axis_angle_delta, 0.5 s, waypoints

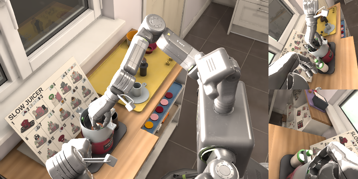R 475 21 1012, 2 2 -100, 83 56 3, 6, tips 14 31 124, 16 60 126, 6 44 66, -10 42 58, -22 41 53. L 461 261 1153, 0 -1 -100, -20 98 -1, 32, tips 15 -23 124, 24 -70 125, 6 -70 125, -10 -40 66, -22 -39 59. Base. Camera 261 667 1957, 8 -67 -74, -99 -13 0

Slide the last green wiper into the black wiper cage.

right position: 0.0 0.0 2.4; gripper: 0.7; thumb: 0.1 0.0 0.1; index: -0.1 0.2 0.0; middle: 0.0 -0.2 0.3; ring: 0.0 -0.1 0.4; little: 0.1 -0.1 0.4
left position: 0.0 0.0 0.0; rotation: 0.99 0.14 0.00 0.1; gripper: 3.2; thumb: 0.0 0.0 0.0; index: 0.0 0.0 0.0; ring: 0.0 0.0 0.0; little: 0.1 0.0 -0.1
base: 0.0 0.0 0.0
